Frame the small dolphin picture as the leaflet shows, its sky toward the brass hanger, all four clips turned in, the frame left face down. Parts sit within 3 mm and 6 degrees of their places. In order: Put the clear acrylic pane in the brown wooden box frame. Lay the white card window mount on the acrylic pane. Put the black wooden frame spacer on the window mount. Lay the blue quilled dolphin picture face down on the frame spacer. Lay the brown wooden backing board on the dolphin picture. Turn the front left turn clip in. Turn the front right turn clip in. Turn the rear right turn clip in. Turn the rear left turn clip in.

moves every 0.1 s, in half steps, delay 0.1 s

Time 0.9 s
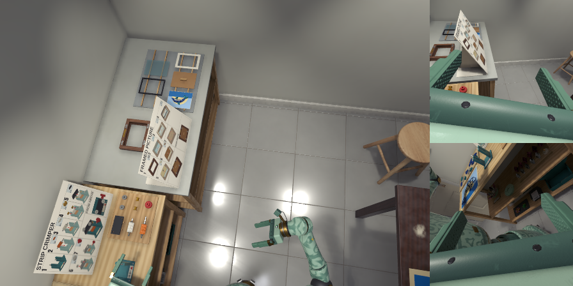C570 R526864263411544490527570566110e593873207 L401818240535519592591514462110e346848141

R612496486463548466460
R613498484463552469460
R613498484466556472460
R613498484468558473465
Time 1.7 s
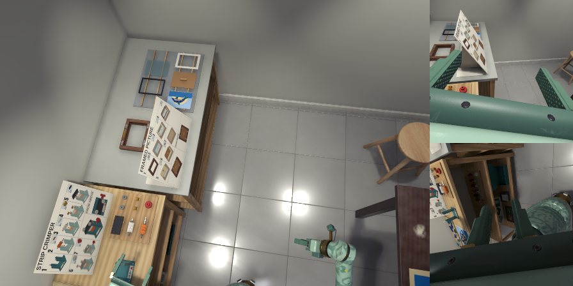C570 R574863256441576526575564483030e602862182 L401818240535519592591514462110e346848141

R617504482483568487500e502490458
R616504484486568489500e499492462
R619502483489570491500e497496465
R620504482492570494500
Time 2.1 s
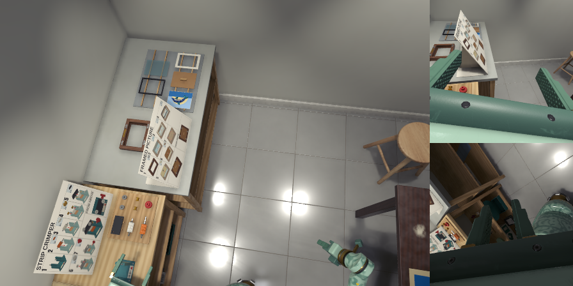C570 R599864253464584541560555441030e602861174 L401818240535518592591514462110e346848141

R620506482498572496500
R619506480502572497500
R619506480506572499500e490512480
R620506479509572502500e492508481
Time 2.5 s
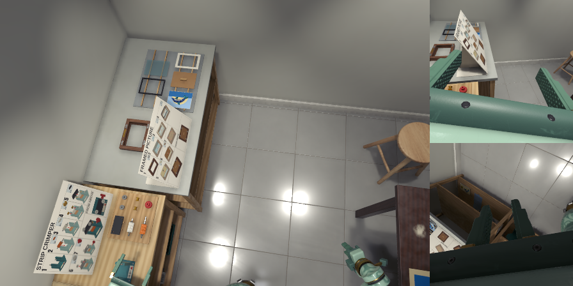C570 R624865249490584554522554419030e600862170 L401818240535519592591514462110e346848141

R616506481512568501500e492508484
R607508482514562501500e493508487
R591506484514552501500e493508490
R568504487513540503500e496504492
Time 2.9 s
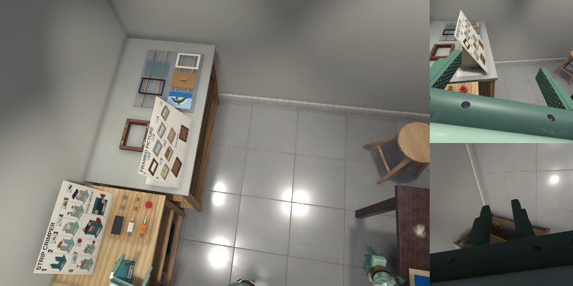C570 R646866245514579560485562423030e599863167 L401818240535519592591514462110e346848141

R540504491509524502500e498502493
R516504495503512500500e496504495
R504502498
hold
